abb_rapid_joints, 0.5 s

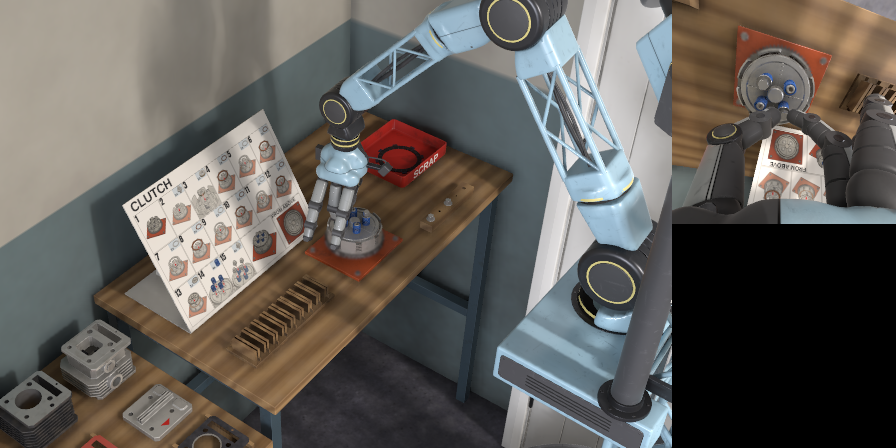R joints -3 27 2 110 -1 42 -99, 668 50 112, 0 0 -100, -24 97 0, 7, tips 0 -16 176, 30 109 170, 0 14 177, -30 113 166. Torso joints 487. Base. Camera -359 1367 1486, 48 -60 -65, -78 -63 1
MoveAbsJ [-3.0,27.3,2.0,110.4,-1.1,42.2,-98.6], vmax, fine, tool0;
g_MoveTo 6.9;
Set_thumb [0.0,-16.4,175.7];
Set_index [30.3,109.0,169.7];
Set_middle [0.0,13.8,177.4];
Set_ring [-30.3,112.9,166.1];
Set_torso [486.9];
Set_base [0.0,0.0,0.0];

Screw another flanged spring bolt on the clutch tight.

MoveAbsJ [-14.2,27.6,-11.9,110.6,8.3,42.2,-49.6], vmax, fine, tool0;
g_MoveTo 0.0;
Set_thumb [0.0,-6.8,171.4];
Set_index [30.3,101.6,173.5];
Set_middle [0.0,-0.4,171.4];
Set_ring [-30.3,97.9,175.5];
